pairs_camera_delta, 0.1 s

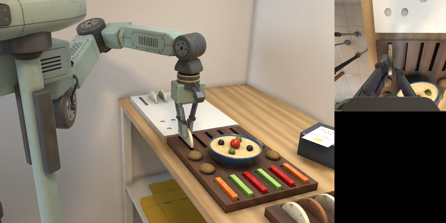R 56 53 1065, -2 93 38, 93 -13 35, 8. Base. Camera 517, 2 -93 -38

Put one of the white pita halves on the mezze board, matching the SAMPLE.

position x=+0 y=+6 z=+2 grip=-1 | base forward=+0 left=+0 turn_left=+0.0
